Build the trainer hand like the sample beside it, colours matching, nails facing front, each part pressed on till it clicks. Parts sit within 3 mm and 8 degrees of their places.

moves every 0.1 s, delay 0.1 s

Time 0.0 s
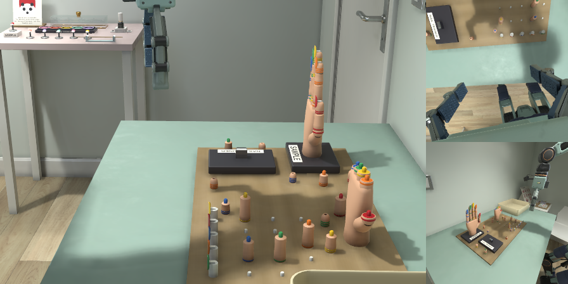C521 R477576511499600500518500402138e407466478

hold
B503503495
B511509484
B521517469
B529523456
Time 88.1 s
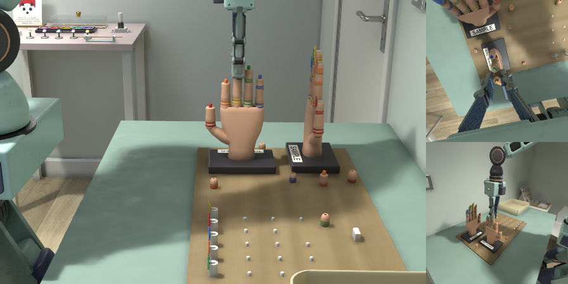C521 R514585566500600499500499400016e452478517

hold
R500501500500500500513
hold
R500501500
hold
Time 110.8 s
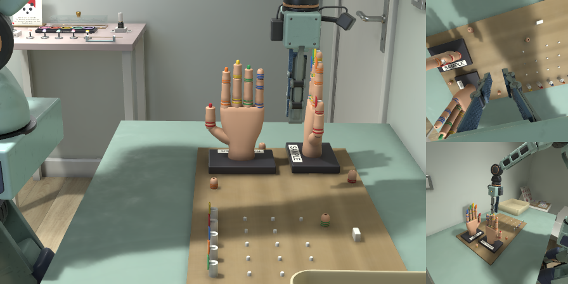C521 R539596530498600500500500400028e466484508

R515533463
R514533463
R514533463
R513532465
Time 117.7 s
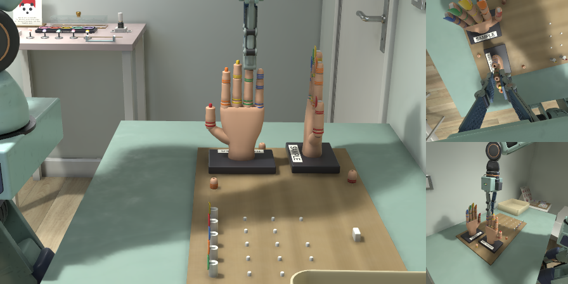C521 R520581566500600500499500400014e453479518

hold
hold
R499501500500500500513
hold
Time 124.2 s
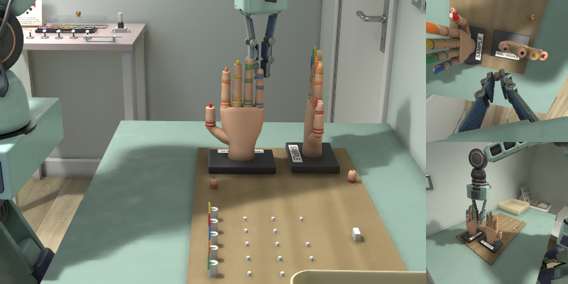C521 R526590582500600500409500457014e458490534

R494473491499482500500
R493476491499482500500
R493480492500483501500
R494482491500482501500
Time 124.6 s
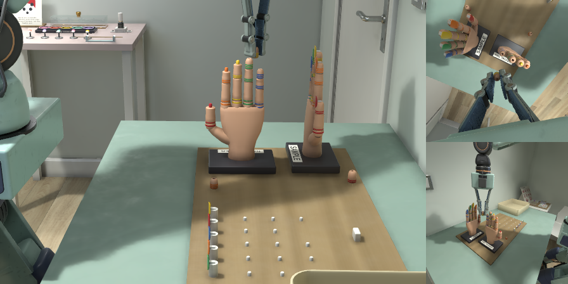C521 R523576577500600499427500432014e455484529

R493485491500482500500
R493487492500483500500
R493488492500482500500
R494490491500482500500
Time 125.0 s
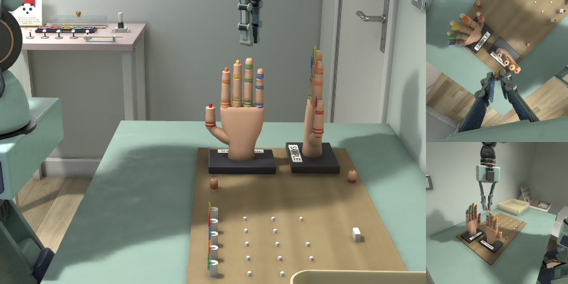C521 R520570574500600500447500415014e452480523

R494492491500482501500
R493493491499482501500
R493495491499482500500
R493496491500483500500
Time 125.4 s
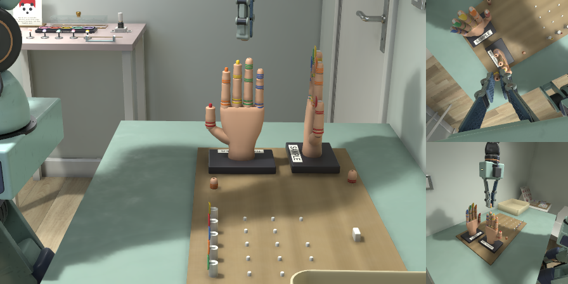C521 R517566570499600499473499404014e449477519

R494498492500485500500
R495500494500486500500
R496502495500490500500
R498503496500493501500
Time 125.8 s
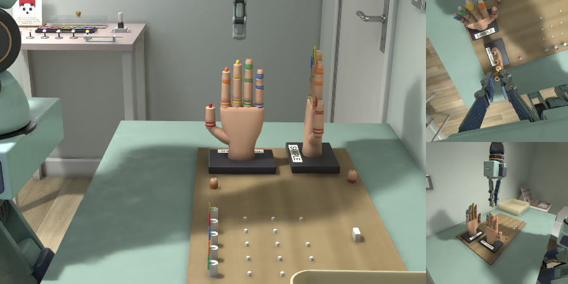C521 R515566567500600499495499400014e447475516

R499502499
R500501500500499500500
R500500500
hold
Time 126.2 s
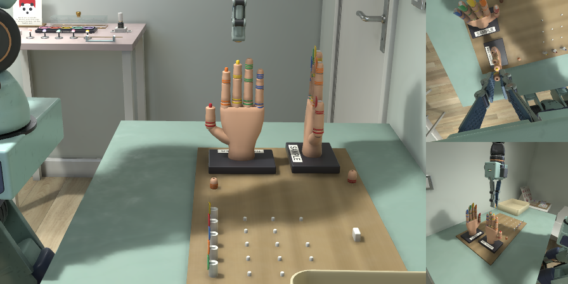C521 R514567566499600499500499400014e447475515

R500501500
R500507501
R500514501
R500517500
R500516500
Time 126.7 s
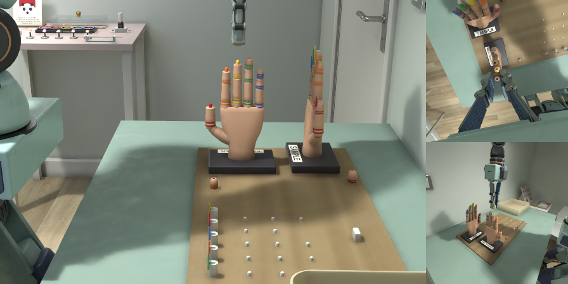C521 R514569566499600499500499400014e447475516

R501512500
R500509500
R500508500
R500507500
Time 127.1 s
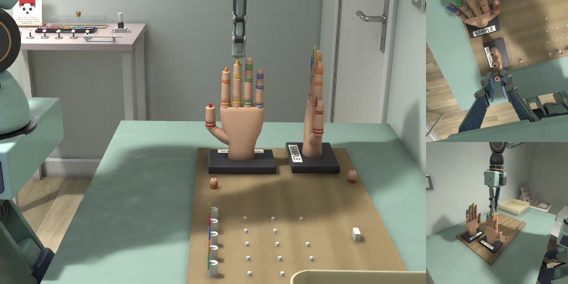C521 R514575566499600499500499400014e449476516

R500508500
R500511500
R500515500
R500517500
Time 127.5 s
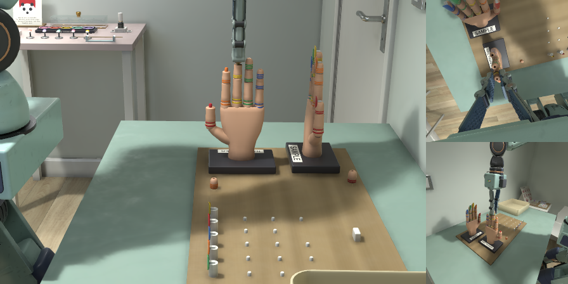C521 R514577566500600500500500400014e449476517

R500516500
R500515500
R499511500
R499507500
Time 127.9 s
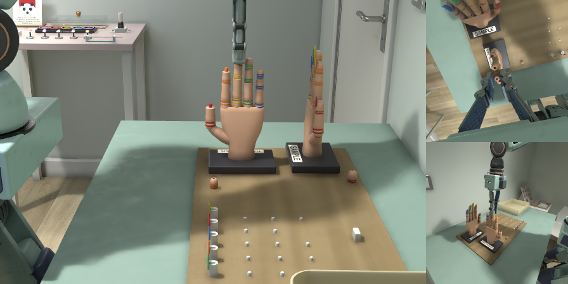C521 R515578566500600500500500400014e449476517

R499504500
R499501500
hold
hold
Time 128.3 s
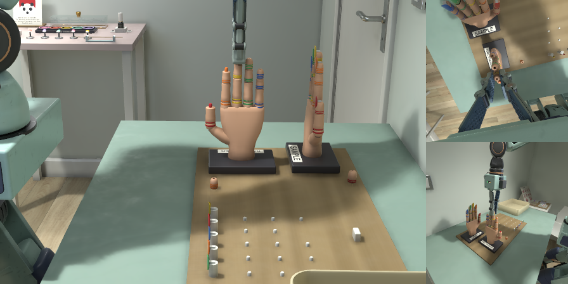C521 R514578566500600500500500400014e449476517

R500501500500500500512
hold
hold
R500500500
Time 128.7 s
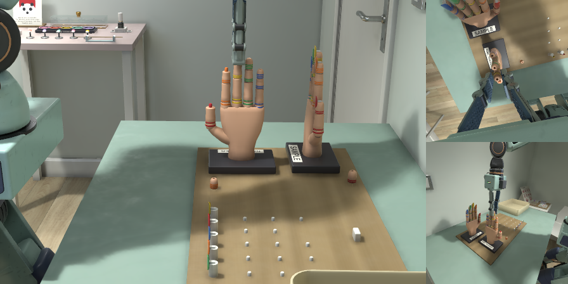C521 R514578566500600500500500400026e449476517

R500498500
R500493500
R499486500500500501500
R498481499
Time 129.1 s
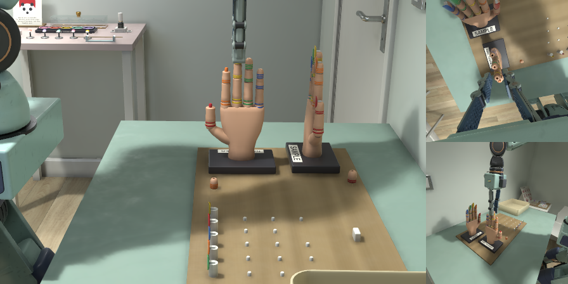C521 R514576566500600500500500400027e449476517

R495481497500500500503
R486488492
R477499487
R474512479
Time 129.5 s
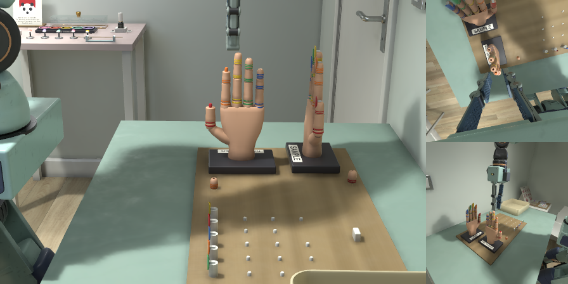C521 R510570564499600500500500400030e445473514

R475523473
R482531471
R490537471
R497540474
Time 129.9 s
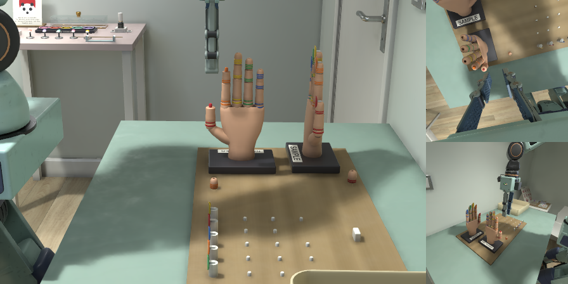C521 R500581552499600500500500400030e437470508

R500543476
R502544479
R504546482
R504547486
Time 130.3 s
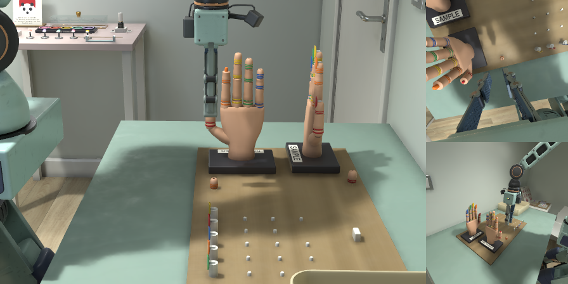C521 R500598543499600500500500400030e443471509

R503547490
R502542493
R502536496
R501527498
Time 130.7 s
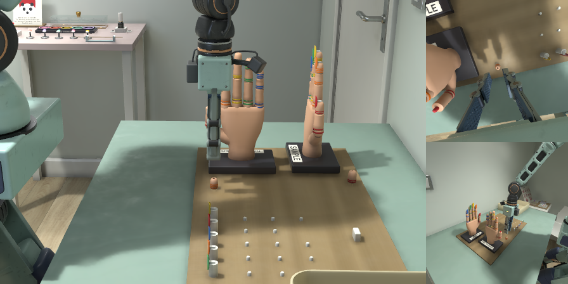C521 R502617539499600500500500400030e455478513

R500518499
R500509500
hold
hold
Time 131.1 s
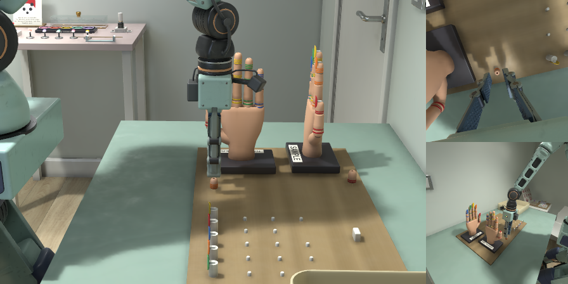C521 R502626538499600500500500400030e460482516

hold
R500504500
R500509499
R500513499
R500514500
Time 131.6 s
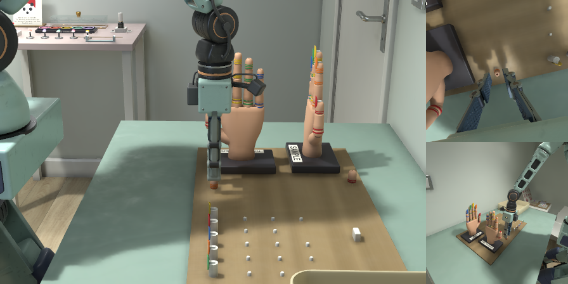C521 R502629538499600500500500400030e462483516

R500512500
R500508500500500500470
R500504500
R500503500
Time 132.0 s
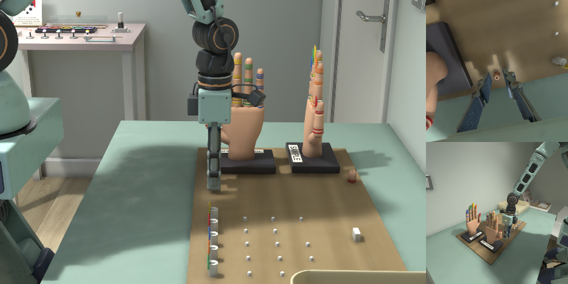C521 R502633538499600500500500400030e465486518

hold
hold
hold
hold
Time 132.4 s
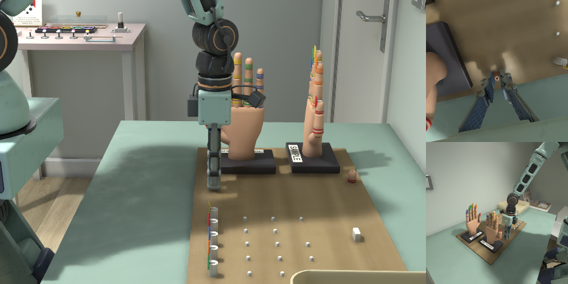C521 R502634538499600500500500400014e465486518

R500493500
R500483501
R499471503
R498462505
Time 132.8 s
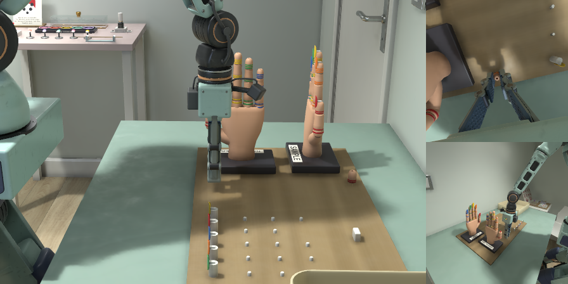C521 R502630538499600500500500400014e463484517

R498454509
R498451514
R498450518
R499451520
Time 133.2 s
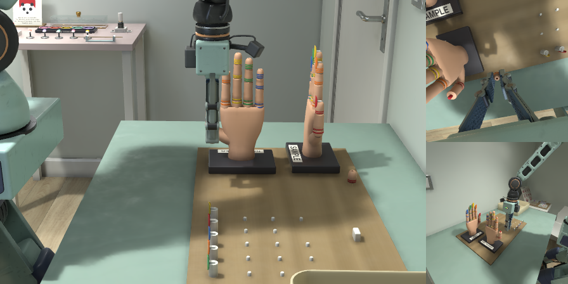C521 R501609543499600500500500400014e451476512

R501451523
R503453524
R506454526
R508456527
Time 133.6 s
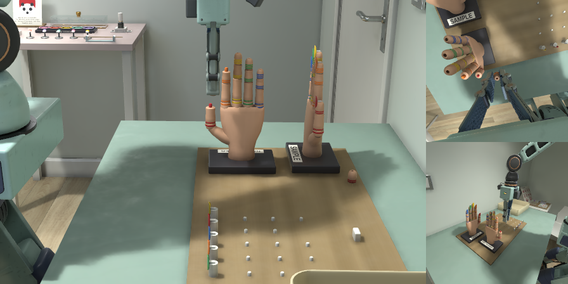C521 R501590551499600500500500400014e441471510

R511461527500500500500
R512468525
R511481519
R509492514
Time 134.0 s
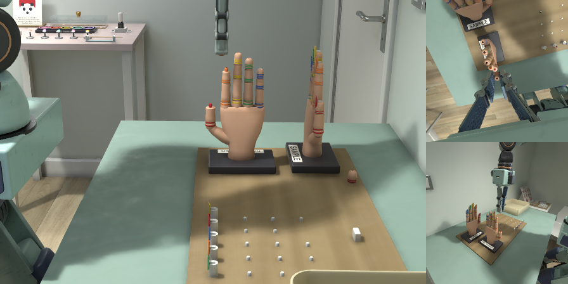C521 R506572562499600499500499400014e441472512

R506498508
R502500502
hold
hold
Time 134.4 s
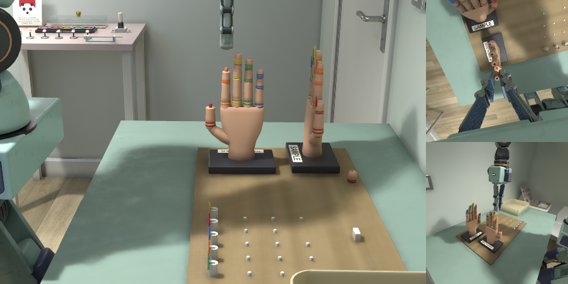C521 R508570566499600499500499400014e443473514

R501508500
R501515500
R501517500
R501516500
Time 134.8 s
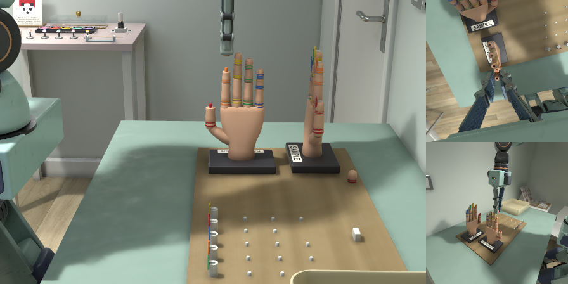C521 R508574566499600499500499400014e444473515

R500513500
R500509500
R500507500
R500507500
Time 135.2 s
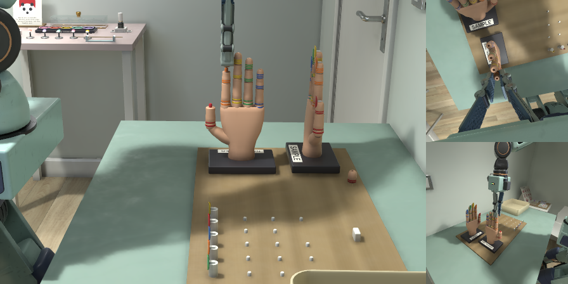C521 R509579566499600499500499400014e446474516

R500508500
R500511500
R500516500
R499518500
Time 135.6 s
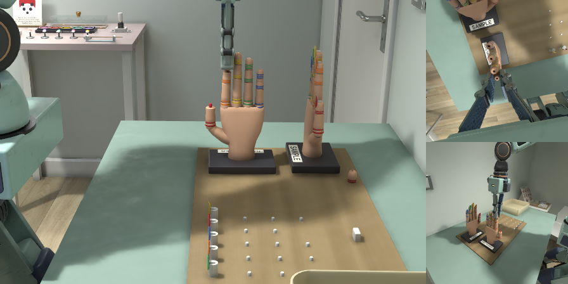C521 R509582566500600500500500400014e447475516

R499516500
hold
R500511500
R499507500
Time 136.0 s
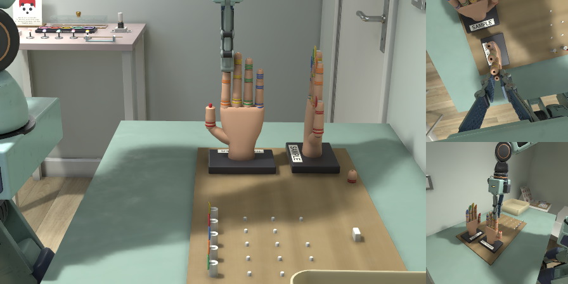C521 R509582566500600500500500400014e447475516

R499504500
R499501499
hold
R500501500
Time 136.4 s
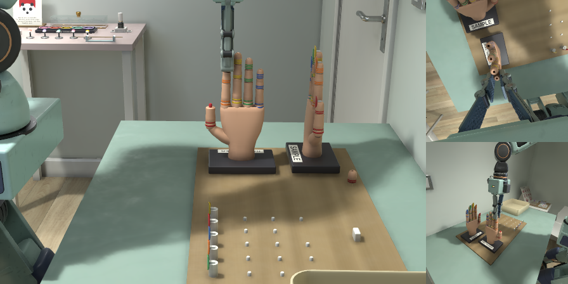C521 R509582566500600500500500400014e447475516

hold
hold
R500501500500500500513
hold
hold
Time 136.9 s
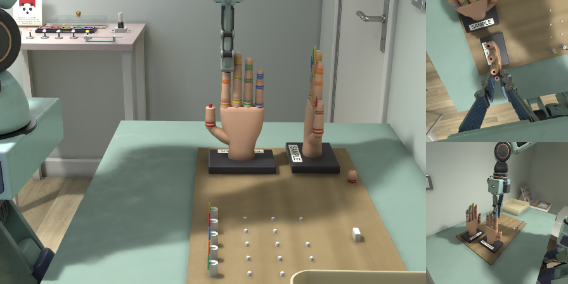C521 R509582566500600500500500400016e447475516

hold
hold
hold
R500496500
R500488500
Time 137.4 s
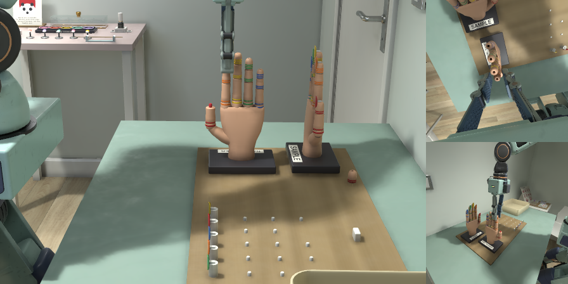C521 R509582566500600500500500400027e447475516

R500480500
R499474500500500501500
R504475496500499501503
R512483489500497500500
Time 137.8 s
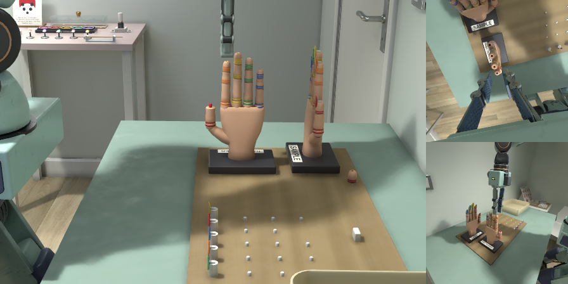C521 R508574566499600500500500400027e445474515

R523493482499494500500
R533500476499491500500
R539507474500490500500
R543512474500489500500
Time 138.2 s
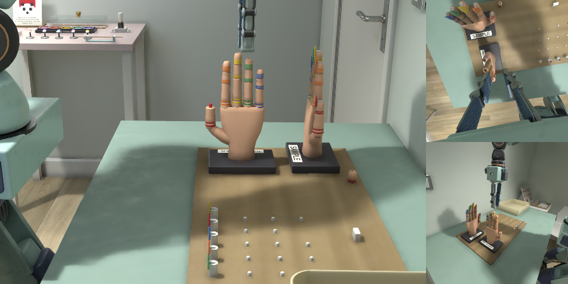C521 R520570557499600499511499401030e448475513

R544516478500489500500
R545520482500489499500
R545523485500489499500
R545527489500490499500
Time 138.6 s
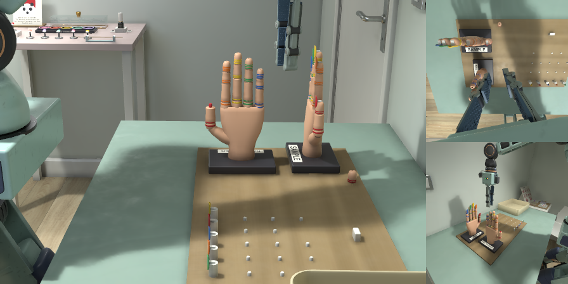C521 R539578548499600499527500404030e461482512

R543531493500491499500
R540534496500491499500
R537537498500492499500
R534540500500493499500
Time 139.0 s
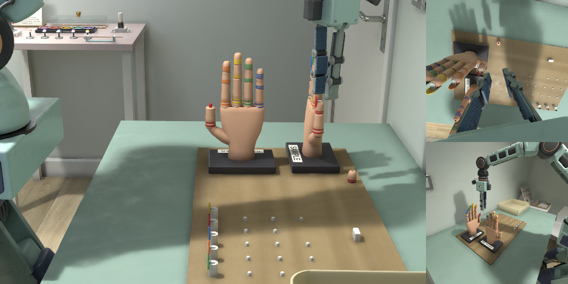C521 R557591545498600499540500409030e478497513

R529544502501494499500
R524547503501495499500
R518547503500496498500
R512543503
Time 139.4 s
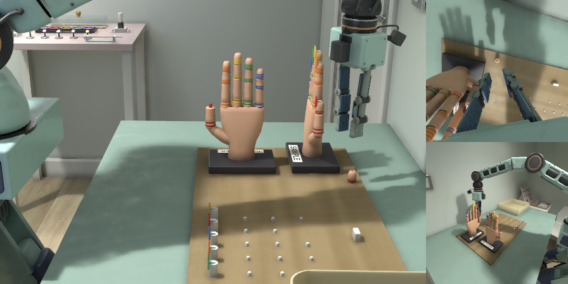C521 R569611545498600499548501412030e490516515

R506535503500499499500
R503526502
R501515501
hold
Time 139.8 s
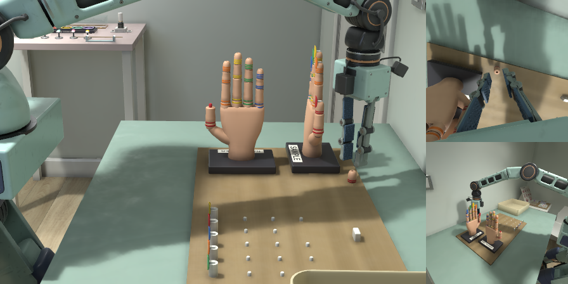C521 R571624545499600499550500413030e494527517

hold
hold
hold
R500506500
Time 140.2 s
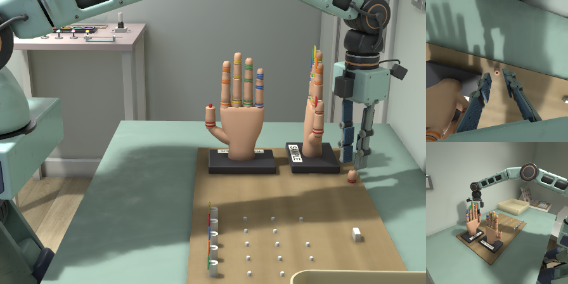C521 R571625545499600499550500413030e494527517

R500512500
R501516500
R501516500
R500513500
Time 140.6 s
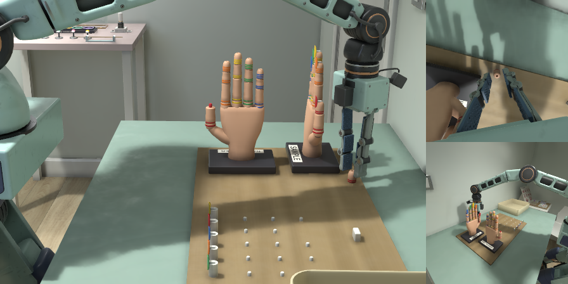C521 R572631545499600499550500413030e495529517

R499508500500500500470
R500505500
R500503500
hold
